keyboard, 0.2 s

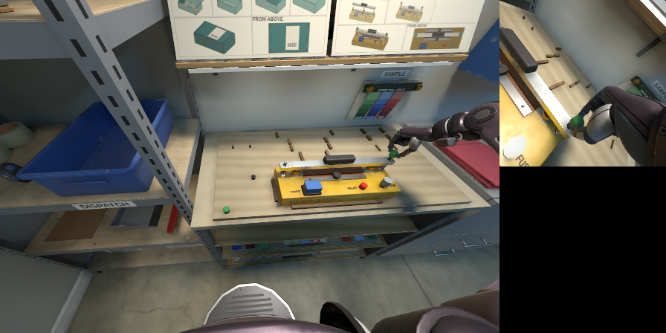R 475 378 394, 0 100 0, -32 0 95, 8, tips 13 24 104, 13 53 105, 5 38 53, -9 36 47, -18 35 43. Base. Camera 546, 0 75 66, 100 0 0

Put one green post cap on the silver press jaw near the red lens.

> f3 x8
